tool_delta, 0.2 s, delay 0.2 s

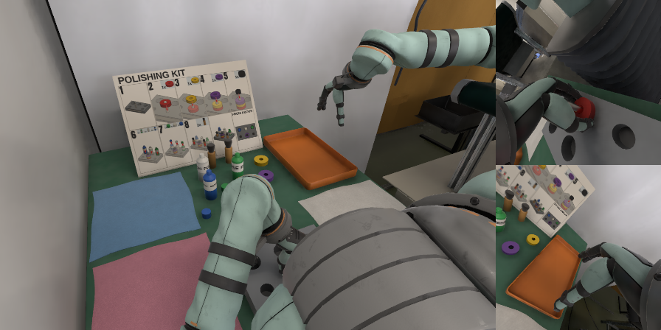R 216 322 684, 0 100 0, -30 0 95, 81, tips 13 -10 103, 18 89 104, 3 90 105. L 98 487 326, 0 100 0, -100 0 4, 38, tips 13 -15 104, 18 -65 105, 4 -66 105. Base. Camera 532, 0 58 82, 100 0 0

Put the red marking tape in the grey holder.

R500500500500500500500 L500500500500500500501t500501500i500499500m500499500
